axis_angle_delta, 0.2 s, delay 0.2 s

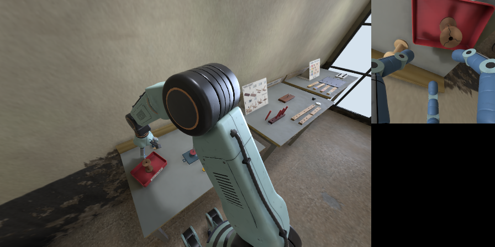R 505 140 168, 18 5 -98, 0 100 5, 67, tips 0 -41 146, 36 21 147, -36 21 147. Base. Head -32 43. Camera 46 166 735, 62 -39 -68, -53 -85 0

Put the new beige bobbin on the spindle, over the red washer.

position: 6.3 -4.8 0.9; rotation: 0.17 -0.38 -0.91 6.1; gripper: 6.7; thumb: 0.0 0.0 0.0; index: 0.0 0.0 0.0; middle: 0.0 0.0 0.0
base: 0.0 0.0 0.0
head: 0.1 0.0
